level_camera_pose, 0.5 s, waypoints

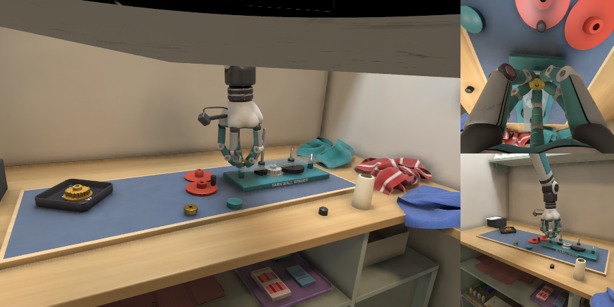R 40 213 694, 9 100 5, 37 -8 93, 21, tips 0 -18 145, 18 -5 146, 11 15 145, -11 15 146, -18 -4 147. Camera 289, 1 27 96, 100 -5 0
R510553424509600505537492593021t500500500i500500500m500500500r500500500l500500500

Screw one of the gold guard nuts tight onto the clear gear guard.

R510553423509599505599491512006t500506497i487501494m494492495r508491493l515499492
